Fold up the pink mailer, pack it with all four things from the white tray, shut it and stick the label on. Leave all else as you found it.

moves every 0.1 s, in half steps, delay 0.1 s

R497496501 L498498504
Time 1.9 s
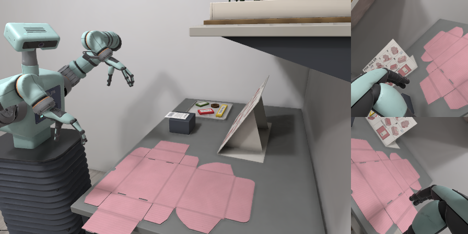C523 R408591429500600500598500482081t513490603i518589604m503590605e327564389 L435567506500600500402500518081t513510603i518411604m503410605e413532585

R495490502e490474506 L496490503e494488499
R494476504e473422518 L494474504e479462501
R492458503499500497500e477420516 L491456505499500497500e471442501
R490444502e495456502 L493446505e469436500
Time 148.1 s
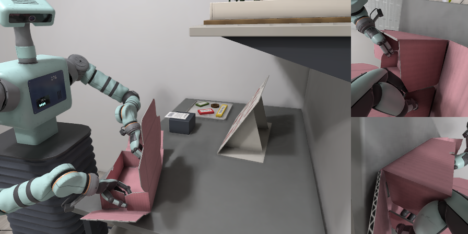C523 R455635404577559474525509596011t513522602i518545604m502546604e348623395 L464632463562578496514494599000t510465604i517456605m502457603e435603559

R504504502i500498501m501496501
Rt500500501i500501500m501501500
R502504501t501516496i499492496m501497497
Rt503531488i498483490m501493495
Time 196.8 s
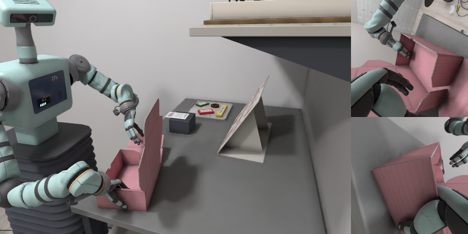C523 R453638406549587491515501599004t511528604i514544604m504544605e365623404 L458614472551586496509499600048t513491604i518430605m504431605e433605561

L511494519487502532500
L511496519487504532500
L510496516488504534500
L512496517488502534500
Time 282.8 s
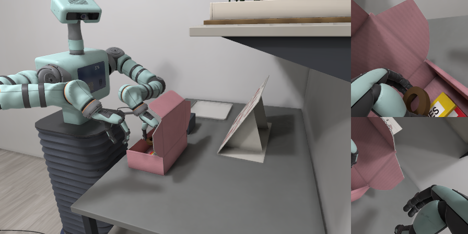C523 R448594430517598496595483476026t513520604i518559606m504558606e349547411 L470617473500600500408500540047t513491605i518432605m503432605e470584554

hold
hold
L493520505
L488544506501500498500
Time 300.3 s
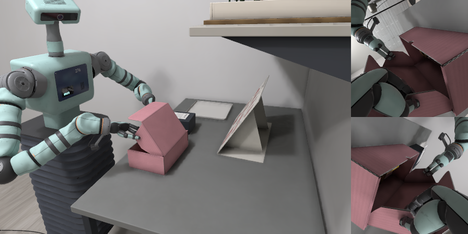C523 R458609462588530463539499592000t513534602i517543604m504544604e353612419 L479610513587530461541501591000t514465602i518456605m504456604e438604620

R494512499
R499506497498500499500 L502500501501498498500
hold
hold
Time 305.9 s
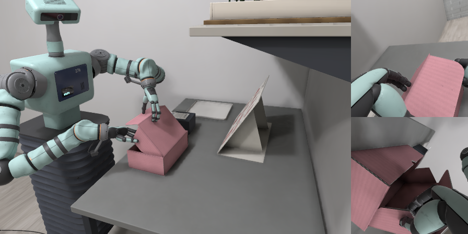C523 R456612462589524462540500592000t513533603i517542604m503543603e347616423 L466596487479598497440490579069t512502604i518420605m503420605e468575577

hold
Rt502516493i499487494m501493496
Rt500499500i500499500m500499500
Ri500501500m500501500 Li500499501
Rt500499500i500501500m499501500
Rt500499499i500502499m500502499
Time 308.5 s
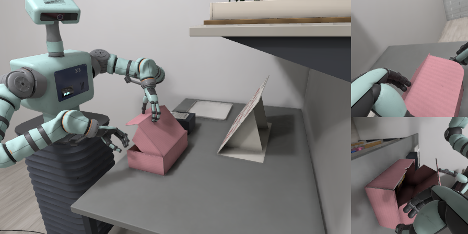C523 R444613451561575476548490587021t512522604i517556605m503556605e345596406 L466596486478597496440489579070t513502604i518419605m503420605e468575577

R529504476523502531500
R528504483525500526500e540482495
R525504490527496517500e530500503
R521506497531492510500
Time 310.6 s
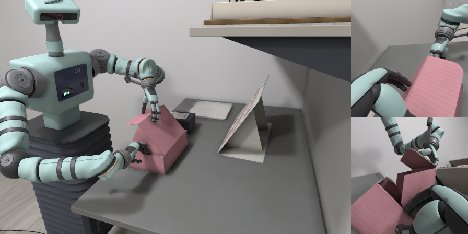C523 R460624453531578555538437568024t512522604i517558606m503559605e368605416 L466596487478597496440489579070t512502605i518419605m503420605e468575577

Ri500498500m500495500 L493510505491498478500
R500506504496500503500m500495500 L491520505485496471500t501498500e488542516
L496526505484498468500e483552516
Rm500494500 L501528503486500469500
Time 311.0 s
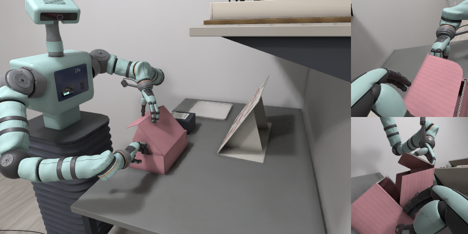C523 R460624453531578554538437568023t512522604i518557605m504559606e368605416 L465599487491599491438502579070t512502604i518419605m503420605e467580579

L505532498488500474500
Rm500494499 L508538497492500480500
Rm500494499 L505542498493500483500
L502542501491500482500t500497501
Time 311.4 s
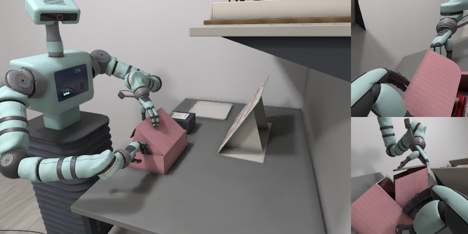C523 R460624453531578554538437568023t512522604i518556606m503558606e368605415 L467606486510598483440520578071t513503604i518419605m503420605e463589582

Rm500493499 L494544504490500480500
L491532505491500482500t500495501
L495514502
Lt501494501
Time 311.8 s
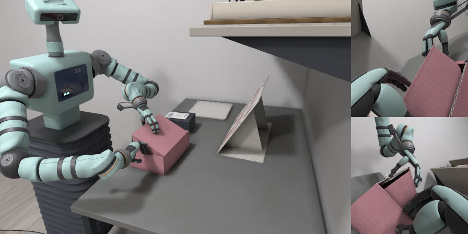C523 R460624453531578554538437568022t512522604i518556605m503558606e368605415 L466614487523594477444532576072t512504604i518419605m503420605e458598586

Ri500501500 Lt501494501
Rm501493498 Lt501493501i500501501
L500502500497502496500
Rm501492498 L501506503496508494500t501493502
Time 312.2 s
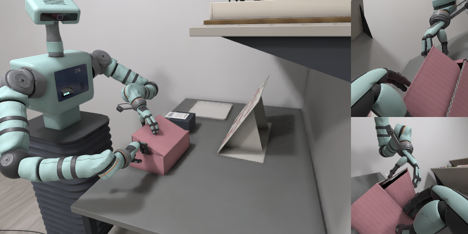C523 R460624453531578554538437568022t512522604i518557605m503558605e368605416 L466615487524594476444534576072t512503604i518419605m503420605e458598586

L501508503500508500500
L499506502507504512500t502493501
L497502501511502523500t501496501m500501501
L497502501514500527500t500493501i500507501m500503500
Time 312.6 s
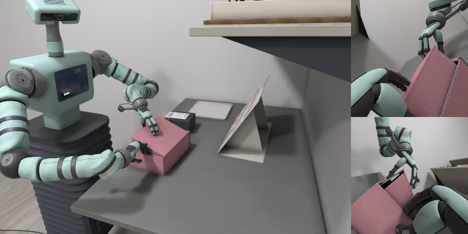C523 R461624453531578554538438568022t512522604i518557605m503557605e368605416 L466616488519596477446529579070t514501605i517417605m503419605e458597588

L497502501517500526500t498497500m500504500
L501496498520500523500t499497500i500505501
Rm501492499 L503494499522500519500t500496500i500505501
L504494497522500519500t500494500i500505500m501504500
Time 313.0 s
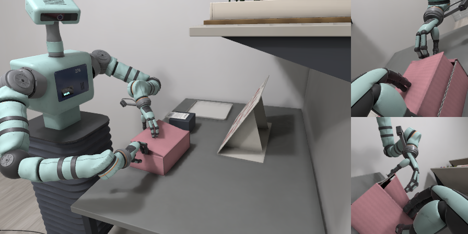C523 R461624453531578554538437568022t512522604i518557605m504557605e368605415 L465616488501599489442509581065t513498606i517420606m503420605e462592584

L504496497524500520500t500493500i500506500m500505500
L504496497524500520500t499492500i500507500
Rm500492499 L508504497517500510500t499494500i500506501m500505501
L516516494505500498500t499496500i500504501m500504501
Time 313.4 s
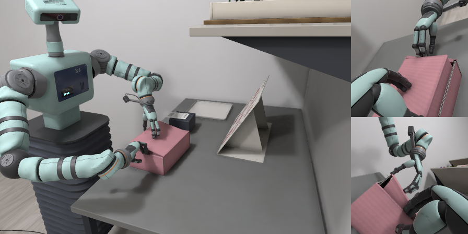C523 R460624453531578554538437568022t512522604i518557605m504557605e368605415 L465615487487599504442489581062t514496605i517423605m503422605e465584578

L516520494496500489500t499499499m500503500
Ri500499500 L510516498494500486500t499503500i500496500m500496500
Rm499492498 L503514499494500486500t499509499i500492499m500494500
L502514501494500488500i500491498
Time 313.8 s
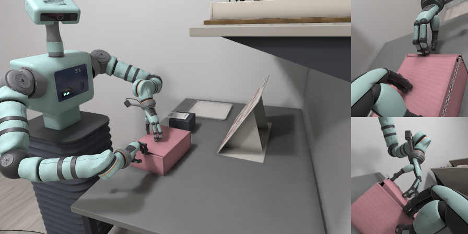C523 R460624453531578554538438568022t512522604i518557606m504556606e368605415 L468619486495600502442495581059t513496605i517425606m503423605e464586577

R499508502 L500512500495500491500i501493498
L500510500496500494500t500502500i500499500
L500510500m500496500
L500510500499500497500i500502501
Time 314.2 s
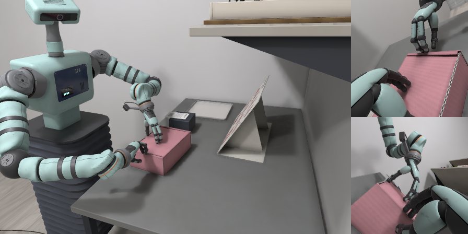C523 R460624453531578554538438568022t512522604i518557606m503556605e368605416 L468621486501600499441501581070t512502604i518418605m503422605e463589578

Lm500495501
R500508500 Li500501500
Rm501493498
Lm500494502
hold
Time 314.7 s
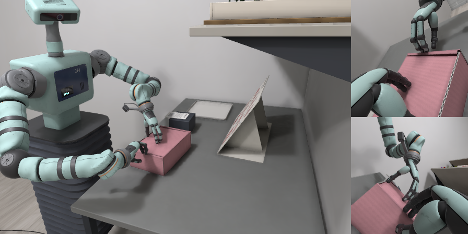C523 R460624453531578554538438568022t512522604i518557606m503556605e369605416 L468622486502600498441503581069t512502605i518419605m503421605e463590579

Ri499499499 Le487522496
Rm500494498 Lm501493501e463562489
Le442588479
Le429592468
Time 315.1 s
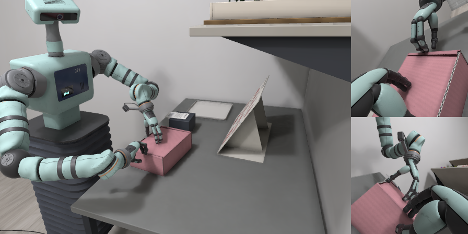C523 R460624453531578554538438568021t512522604i517557605m503556605e369604416 L468621486502600498441503581070t512502605i518419605m503419606e459596578

L501508498e420584459
Le412574451
Le409562445
Le420544448
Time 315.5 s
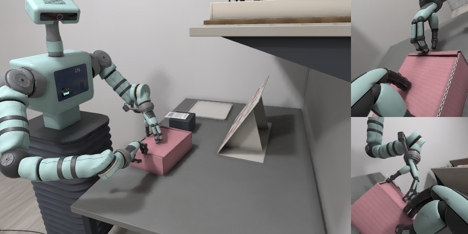C523 R460624453531578554538438568021t512522604i517557605m503556604e369604416 L468621486502600498442503581071t512502605i518419605m503418606e443614569

Ri501500501m500495500 Lm501496500
L502508501
Lm501497500
Rm501495499
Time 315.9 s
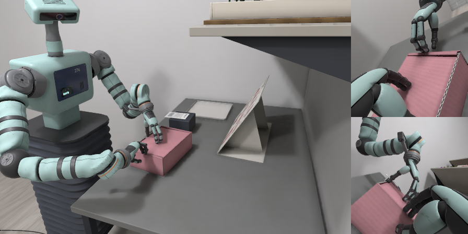C523 R460624453531578554538438568022t512522604i518557606m503556605e369604416 L468622486502600498441503581071t512502605i518419605m503418605e433619563

Rt500499501m501496500 Li500501500m500499501
R499492502496502505500t500496501i500503500m501500500 L504482515500500500500t500494500i500506500m500506501e517494510
R500470504490502506500t500496500i500504499m500501499 L508448535497498501500t500489500i500512500m500512501e546478533
R502454505487504509500m500502500 L506440561487494500500t500489500i500511500m500511500e538486560
R499454506483504512500i500501500m499504500 L502456588475492497500t500490500i500511500m500511500
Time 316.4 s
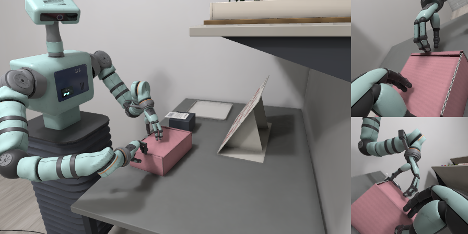C523 R461622453530580551540441570026t512519605i518559606m504556605e368603414 L469617489502600497441504581059t513497605i518426606m503423606e438617566

R500460509481504513500 L498476601469490496500t500490500i500512500m500512500
R505464509481506513500 L497488603469488496500t500490500i500511500m500513500
R510468507481506513500m500501500 L500496602469488496500t500490500i500506500m500506500
R515470505481504513500 L502502601469488496500t500497500i500503500m500505500e408528600
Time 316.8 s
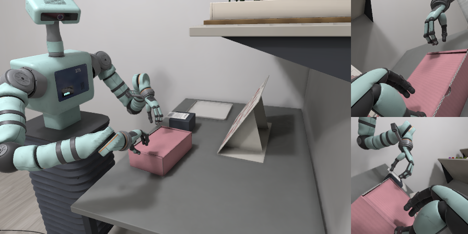C523 R461614453524589539548455575030t512518604i518560605m503560605e371593408 L469611508506597476436522573032t513484605i518440606m503439606e432622587

R517474506481504513500 L508508599469488496500t500498499i500502499m500502499e398522588
R521476508482506514500 L515512598467488495500t501484495i500511496m500508497e395512580
R522480509482506514500 L512512599467488495500t500498500i501500500m500501500e392502572
R524484509481506513500 L503510604469488496500i500497501e388490566
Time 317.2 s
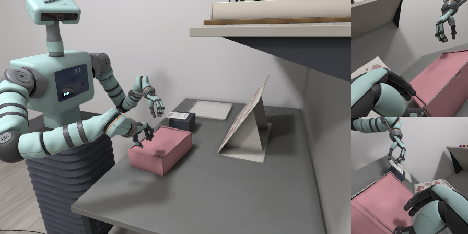C523 R465609454515596524555471579030t512518604i518560605m503560605e378583406 L471612528512588454431541560018t513476604i518447604m503444605e410627607

R526488510481506513500 L492506605469486496500e387482559
R528492511481504513500 L483500600467486495500m500499500e390476549
R529494509481504513500 L486500598467488495500e402474537
R529494509481506511500 L493504597469488496500e419476521
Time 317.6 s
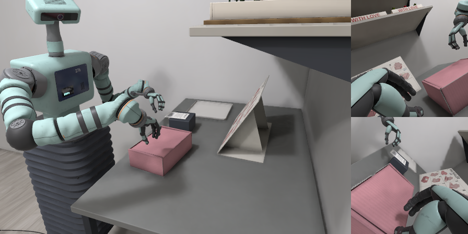C523 R471607456506599509560489579030t512518604i518560605m503560605e388575409 L470613550519573435428556542021t513478605i518444605m503444605e386623620

R520496505486504506500 L498504570478490496500e448486506
R508496502494502504500 L499500530
hold
L498498499
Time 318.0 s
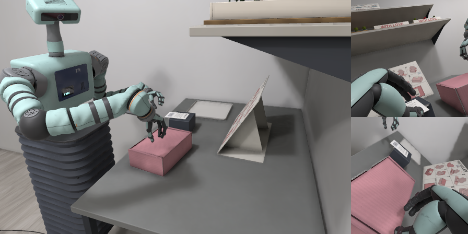C523 R475606457500600499562501578030t512518604i518560605m503560605e395570413 L469613564526561425428564527021t513478605i518444605m503444605e374619623

hold
hold
R496498503
R496500503
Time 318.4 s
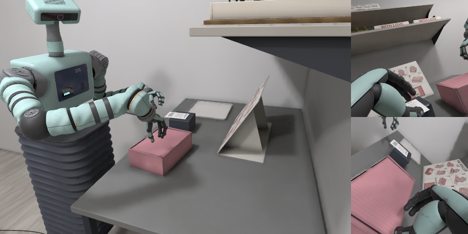C523 R475606457500600499562500578030t512518604i518560605m503560605e395570413 L469613564526562426428563527021t513478605i518444605m503444605e374619623

hold
hold
L510518494496500489500
L520540490490500480500
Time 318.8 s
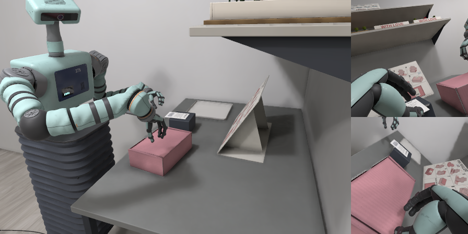C523 R475607457500600499562500578030t512518604i518560605m503560605e395571413 L469613564526562426428563527021t513478605i518444605m503444605e374619623

R498498499 L526544488489500477500
L528538487493498479500
L534526485493498481500e528522456
L536514484496500485500e538514481
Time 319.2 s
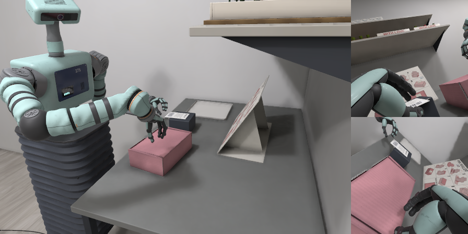C523 R475607457500600499562500578030t512518604i518560605m503560605e395571413 L475622561535551422439576522022t513478605i518444605m503444605e376627609

L533506487497500492500e537508493
L526502492
L513500495
hold
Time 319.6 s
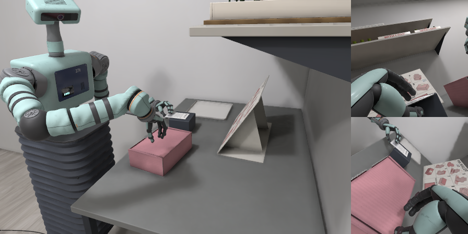C523 R475607457500600499562500578030t512518604i518560605m503560605e395571412 L483625558539546420445581520022t513478605i518444605m503444605e383629606

hold
hold
Lt500494500i500504500m500505500
hold
Lt500494500i500504500m500505500
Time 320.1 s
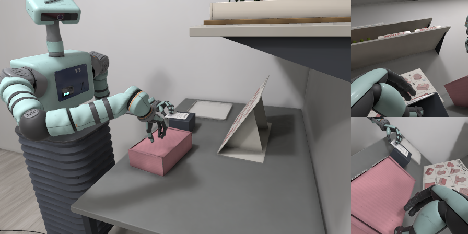C523 R475607457500600499562500578030t512518604i518560605m503560605e395571412 L483625558539547420444581520020t513477605i518445605m503445605e383629606

Lt500495500i500505500m500501500
Lt500495500
Lt500495500i500505500
Lt500495500i500505500
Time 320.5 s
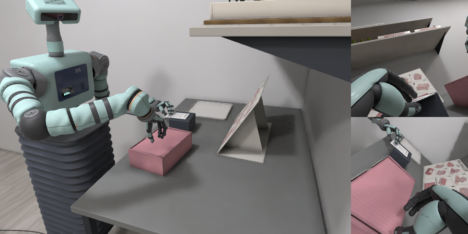C523 R475607457500600499562500578030t512518604i518560605m503560605e395571412 L483625558539547420444581520008t513470605i518450605m503447606e383629606

Lt500494500i500505500
Li500505500
Lt500495498i500503499m500503499
Lt501491496i499506497m500504498
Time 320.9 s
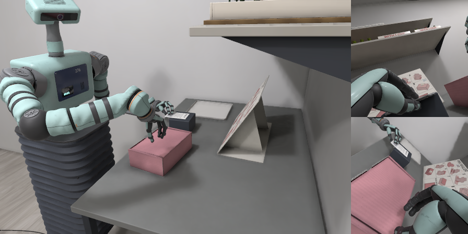C523 R475606457500600499562500578030t512518604i518560605m503560605e395571413 L483625558539547420444581520004t513467606i518454606m503447606e383629606

hold
Lt500493497
Lt500495498m500504499
hold
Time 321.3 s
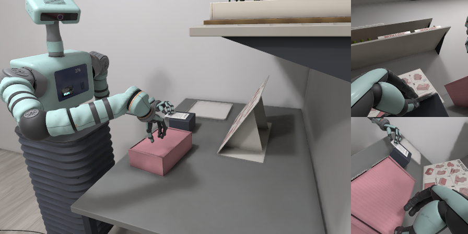C523 R475607457500600500562500578030t512518604i518560605m503560605e395571413 L483624558539546420445581520001t513464604i517454605m503447605e383629606

hold
L501486498
L505462498
L509444495m500501499
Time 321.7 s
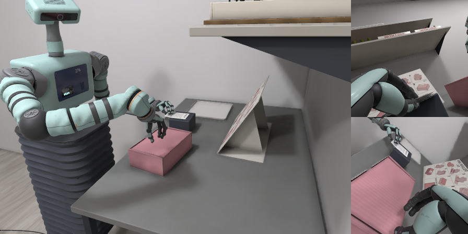C523 R475607457500600500562500578030t512518604i518560605m503560605e395571413 L483624558539547421445581520000t513464604i517455605m503449605e384629607

L510438494t500498500i500503499
L510430485t500499500m500499501
L505416471
L496422447e543490516
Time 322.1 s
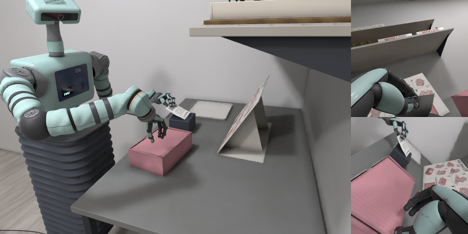C523 R475607457500600499562500578030t512518604i518560605m503560605e395571412 L486611556538547421444580521000t513464604i517455605m503450604e389626614

L485446420497500501500e535508477
L478468403495502502500t500498499e522526440
L474482397492502503500t501497499i500503499e508534413
L473490394491502505500t501496498i500504498m500501499
